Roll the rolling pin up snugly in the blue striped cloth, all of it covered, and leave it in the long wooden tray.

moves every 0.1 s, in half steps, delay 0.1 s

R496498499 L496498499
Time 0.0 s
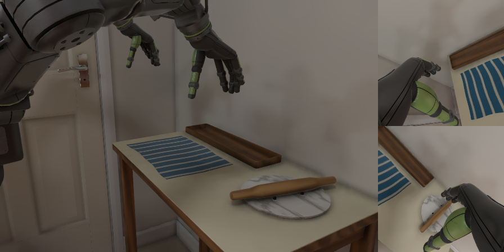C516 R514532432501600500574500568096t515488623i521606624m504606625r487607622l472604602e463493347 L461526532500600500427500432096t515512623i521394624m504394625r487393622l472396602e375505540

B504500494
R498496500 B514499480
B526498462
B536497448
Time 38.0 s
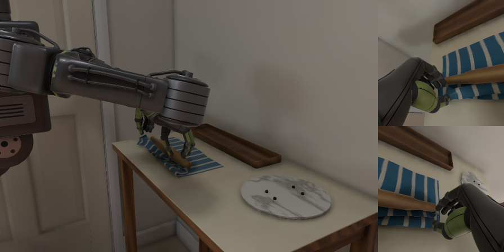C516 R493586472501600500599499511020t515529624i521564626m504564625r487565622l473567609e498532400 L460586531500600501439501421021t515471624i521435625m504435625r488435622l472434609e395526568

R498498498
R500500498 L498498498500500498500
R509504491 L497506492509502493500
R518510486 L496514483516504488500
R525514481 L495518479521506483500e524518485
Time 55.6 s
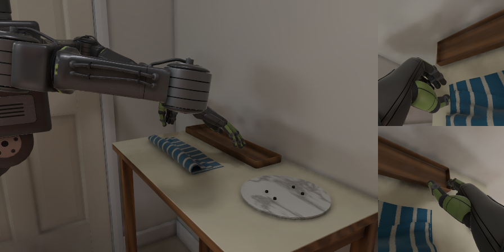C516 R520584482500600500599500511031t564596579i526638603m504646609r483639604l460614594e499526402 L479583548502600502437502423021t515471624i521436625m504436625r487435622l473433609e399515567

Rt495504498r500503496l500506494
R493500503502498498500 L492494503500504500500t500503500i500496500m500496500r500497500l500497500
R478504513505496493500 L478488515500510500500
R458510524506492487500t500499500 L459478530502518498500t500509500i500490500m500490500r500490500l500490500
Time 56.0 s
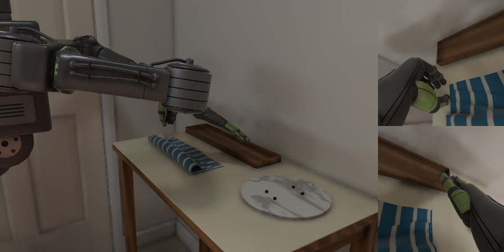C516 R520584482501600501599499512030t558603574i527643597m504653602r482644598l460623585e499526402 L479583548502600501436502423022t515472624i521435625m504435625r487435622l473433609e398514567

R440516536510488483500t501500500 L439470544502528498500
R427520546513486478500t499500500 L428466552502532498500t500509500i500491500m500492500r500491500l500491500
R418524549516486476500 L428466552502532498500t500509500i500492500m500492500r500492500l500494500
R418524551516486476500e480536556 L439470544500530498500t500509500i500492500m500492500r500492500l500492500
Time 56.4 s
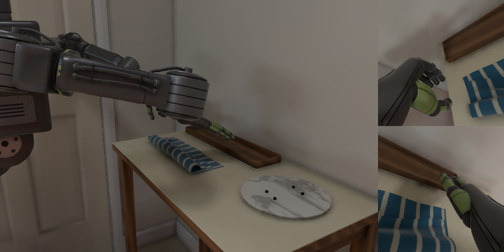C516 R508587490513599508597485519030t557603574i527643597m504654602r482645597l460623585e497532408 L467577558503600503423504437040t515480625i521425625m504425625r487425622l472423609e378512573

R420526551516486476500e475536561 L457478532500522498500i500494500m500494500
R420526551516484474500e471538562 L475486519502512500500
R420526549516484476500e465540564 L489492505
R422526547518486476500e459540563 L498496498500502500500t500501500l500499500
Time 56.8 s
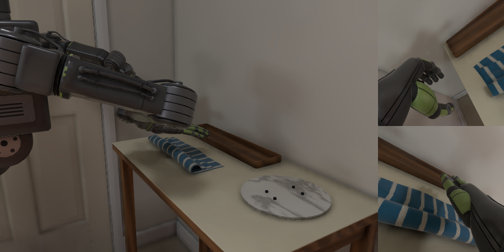C516 R491593503530593522589464527030t555604574i527643597m504654602r482645597l460623585e492540421 L457573566505600503413505450057t515489625i521417625m504417625r487417622l472415609e361511573

R425528546516486476500e453540560
R438534538513488482500e455538548
R463542521508492489500e465532529 L498498498
R485544508e476530511
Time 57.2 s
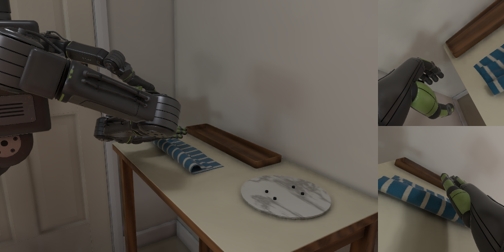C516 R476600514542583535578447532030t555604574i527643597m504654602r482645597l460623585e482549433 L457573566505600503413505451058t515490625i521417625m504417625r487417622l472414609e361511573

R496534501e482528499
R495524495e487526492
R487514490e489524490
R478510485l500498502e488526488
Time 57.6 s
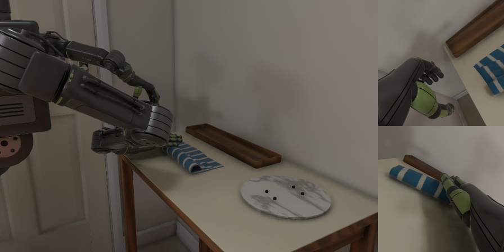C516 R473608515544582537577444532030t555604574i527643597m504654602r482645597l460625582e478556433 L457573565505600503413505451058t515490625i521417625m504417625r487417622l472414609e361511573

R471508480l500496504e484532484
R474506482l500495506e484530484
R486506488502500502500l499494508
Rl499493508
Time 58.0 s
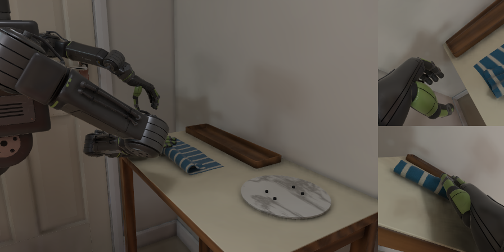C516 R468608512545582537576444532030t555604574i527643597m504654602r482645597l461627580e475560431 L457573565505600503413505451058t515490625i521417625m504417625r487417622l472414609e361511573

R500504498l499493509
Rl498493508
Rl499493508
Rl499491510
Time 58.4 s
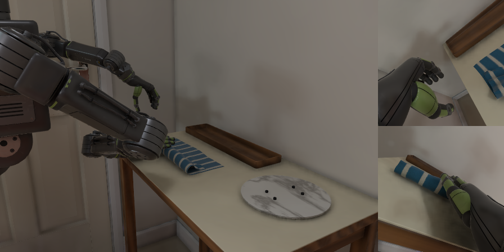C516 R468608512545581537576443532030t555604574i527643597m504654602r482645597l460626581e475561431 L457573566505600503413505451058t515490625i521417625m504417625r487417622l472414609e361511573

Rl499491510 L501496496
hold
Rl499490510
Rl499490510
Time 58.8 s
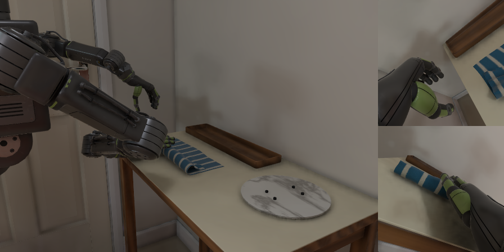C516 R468608512546581537575443532030t555604574i527643597m504654602r482645597l460625582e475561431 L457573565505600503413505451058t515490625i521417625m504417625r487417622l472414609e361511573

Rl499489511
hold
hold
R521508509
R546506521l500489511
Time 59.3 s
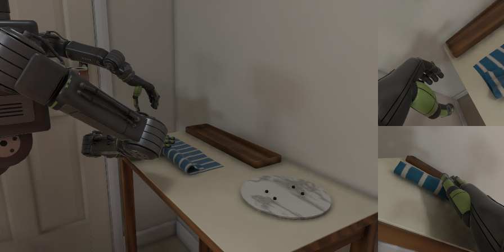C516 R468608512546581537575442532030t555604574i527643597m504654602r482645597l459624583e475561431 L457572565505600503413505451058t515490625i521417625m504417625r487417622l472414609e361511573

R564506532503500508500e516482498
R575506539505500509500l500489511e516480502
R579504542507500509500l500490509e514482504
R577506541507500509500l500493507e509484505 L500498498
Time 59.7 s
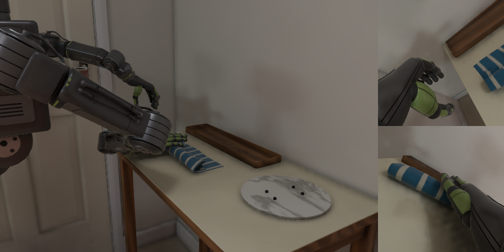C516 R480607519545581537576443532030t555604574i527643597m504654602r482645597l460620588e478557432 L457573565505600503413505451058t515490625i521417625m504417625r487417622l472414609e361511573

R579506542509500509500e505486509
R579504542l500497503e500488512
R581502542507500505500l501497502e495490518
R581502542l501501499
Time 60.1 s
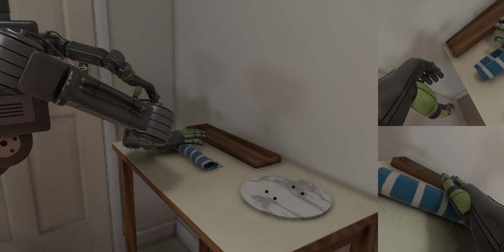C516 R497607529543581539577445531030t555604574i527643597m504654602r482645597l460614594e479553434 L457573565505600503413505451058t515490625i521417625m504417625r487417622l472414609e361511573

R581502540l500506495e481508521
R579504538l500508493e469522522
R566508530l500507493e466522523
R550510519t501500500l500505495e471514522
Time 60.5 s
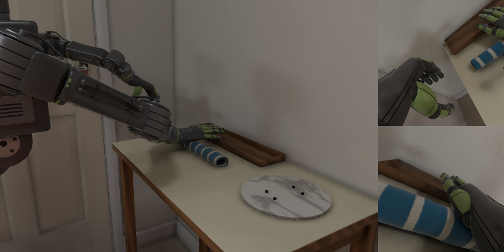C516 R516605539541582539578446531030t555604574i527643597m504654602r482645597l460619589e474553441 L457573565505600503413505451058t515490625i521417625m504417625r487417622l472414609e361511573

R527508506e482512514
R508506497
Rt499500500
hold
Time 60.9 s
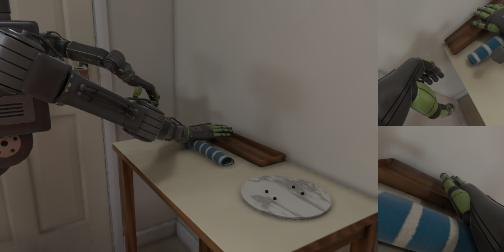C516 R521606541541583539579447531030t556604574i527643597m504654602r482645597l460623585e472554443 L457573565505600503413505451058t515490625i521417625m504417625r487417622l472414609e361511573

R503502494
R503486494
R503466492
R502446486
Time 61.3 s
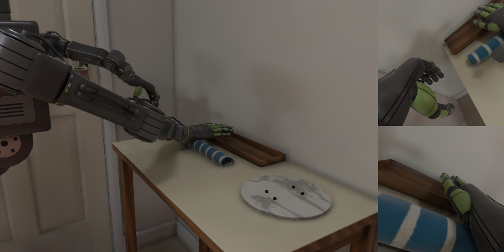C516 R521604541541582540579446530030t555604574i527643597m504654602r482645597l460623585e473554442 L457573565505600503413505451058t515490625i521417625m504417625r487417622l472414609e361511573

R500440472
R502444446e549484438
R505450424e554482423
R509456412497500504500e551480414 L505498495
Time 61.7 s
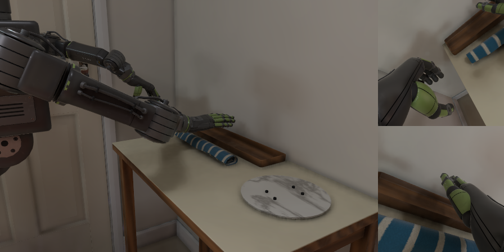C516 R522591530542581541578445529030t555604574i527643597m504654602r482645597l460623585e485550428 L457573565505600503413505451058t515490625i521417625m504417625r487417622l472414609e361511573

R509460412493498507500e544474417 L515502492
R508466416486498514500e537468425 L537506481
R507470422479496519500e533458438 L561510470
R508478432475496521500e527454451 L576514464
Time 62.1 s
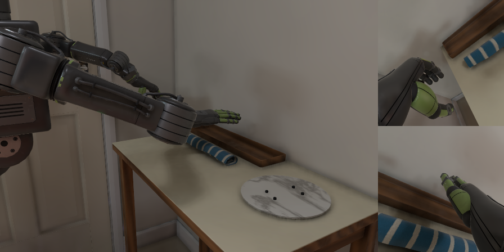C516 R523585514535587535582453533030t555604574i527643597m504654602r482645597l460623585e491546414 L463574563504600503413505451058t515490625i521417625m504417625r487417622l472414609e366511573

R508482443475496521500 L582516461500502500500
R505484450475496523500 L580514463
R505486452473496522500 L574512464
R505486454475496521500 L570512466
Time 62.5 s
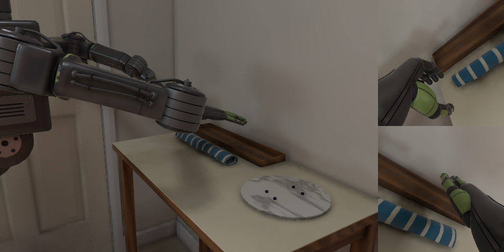C516 R524582501519596518587475543030t555604574i527643597m504654602r482645597l460623585e496536405 L481578555504600502412504452058t515490625i521417625m504417625r487417622l472414609e385511571

R504488458477496519500e505484491 L565512469500502498500e572504474
R503492468484498516500e507474495 L550508475
R501494478488498510500 L531502482
L513500492
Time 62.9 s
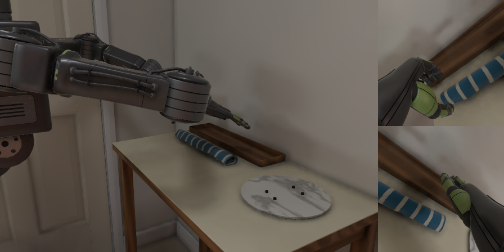C516 R524581493506600504588493547030t555604574i527643597m504654602r482645597l460623585e498530402 L493580549504600502412505453058t515490625i521417625m504417625r487417622l472414609e400512567

hold
hold
hold
R498500498
hold
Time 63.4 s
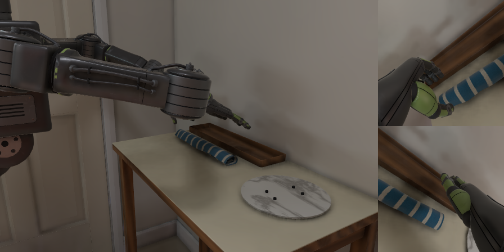C516 R524580492505600503588494547030t555604574i527643597m504654602r482645597l460623585e499529402 L494581549505600502412505453058t515490625i521417625m504417625r487417622l472414609e402513566

R498498498
L496498499
hold
L498498500
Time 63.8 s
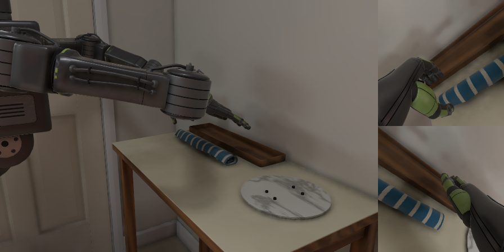C516 R524580492505600503588494547030t555604574i527643597m504654602r482645597l460623585e499529402 L494581549505600502412505453058t515490625i521417625m504417625r487417622l472414609e402513566

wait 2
Rt503498501i500499502m500499500
Rt519481511i498491510m500493506r501498502
Rt522453530i496479519m500479516r502489511l502497504
Rt501424544i495470522m500470518r503480517l505494507
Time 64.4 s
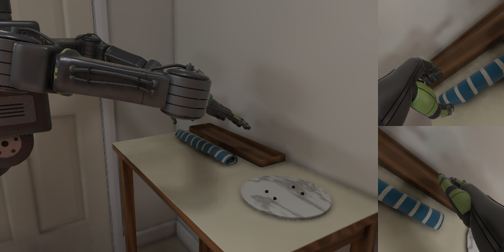C516 R524580492505600503588494547034t566595580i526639603m504649606r483644599l460623585e499529402 L494581549505600502412505453058t515490625i521417625m504417625r487417622l472414609e402513566

Rt457409540i496472517m500469515r504473518l508488512
Rt444427523m500476509r503481511l509487511
Rt457458505i499491504m500483504r502482507
Rt481481497r501489504l503495504
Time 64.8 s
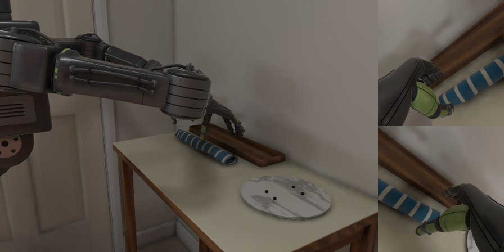C516 R524580492505600503588494547096t526495625i521607624m504611625r487614619l470609599e499529402 L494581549505600502412505453058t515490625i521417625m504417625r487417622l472414609e402513566

Rt489493498l501497502
Rt493507500i500490501m500492500r500490501l502492505
R502504500t495515501i500489501m500487500r500487500l502489506 L498502498
R506508501500498500500i500487500m500488500r500488500 L498508498500498500500
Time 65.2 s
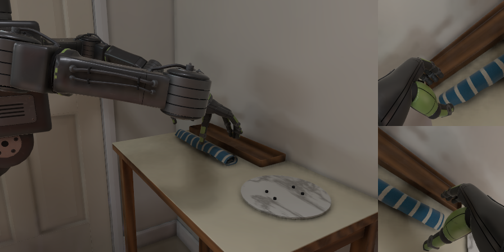C516 R525581492505600503588494547087t515497625i521597625m504600625r487600621l472601604e498529402 L494581549505600502412505453058t515490625i521417625m504417625r487417622l472414609e402513566

R506510503500496500500t500511500i500488500m500488500r500487500l500494503 L498510498500496500500
R506508503500496500500t500509500i500489500m500488500r500487500l500494503 L498508498502496500500
R504508503500496500500t500505500i500497500m500498500r500493500l500491503 L498508498502496500500
R504508503t501518499i500492500m500495500r500495500l501490502 L498510498500496500500
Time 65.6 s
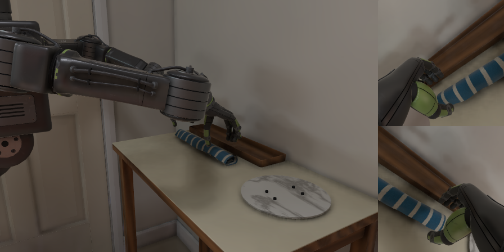C516 R526583493505600502587495550062t515508625i521585625m504587625r487586621l472593608e498530402 L494583549504600503413505451058t515490625i521417625m504417625r487417622l472414609e403514565

R506510503500498500500t500503500i500497500m500499500l500494501 L498510498500496500500
R506510503500496500500t501514498i500490499m500493499l500500499 L498508498
R504510501500496500500t500493500i500502500m500497500l499503498 L498508498500498500500
R504508501i500503500l499504498 L498508498500496500500
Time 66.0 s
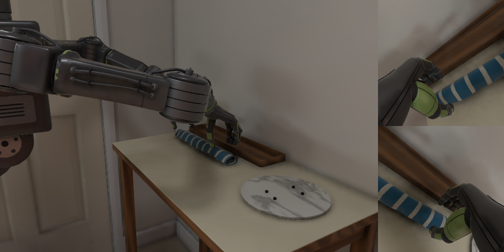C516 R527586494504600502585495552046t516520624i521578625m504583625r487583621l474582611e498531403 L494586549504600503414505449058t515490625i521417625m504417625r487417622l472414609e403515565

R504508503500496500500l499503498 L498508498500496500500
R504510503l499503498 L498508500
R504514501l499503498 L498512500500498500500
R504516501500498500500l499504498 L498518498
